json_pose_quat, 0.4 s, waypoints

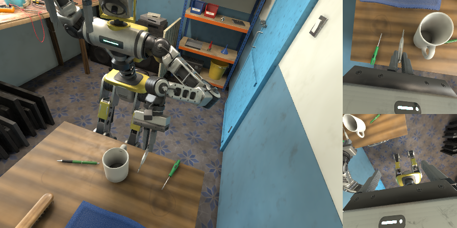R 341 16 391, 0 0 -100, 0 -100 0, 110. L 460 336 97, 48 12 -87, -7 -98 -17, 11. Camera 808 440 593, -73 -11 -67, -29 94 16
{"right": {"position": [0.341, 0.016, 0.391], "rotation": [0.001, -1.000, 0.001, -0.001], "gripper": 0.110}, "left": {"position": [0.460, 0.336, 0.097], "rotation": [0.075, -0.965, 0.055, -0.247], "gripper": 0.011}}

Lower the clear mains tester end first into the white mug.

{"left": {"position": [0.471, 0.321, 0.162], "rotation": [0.112, -0.970, 0.207, -0.052], "gripper": 0.000}}
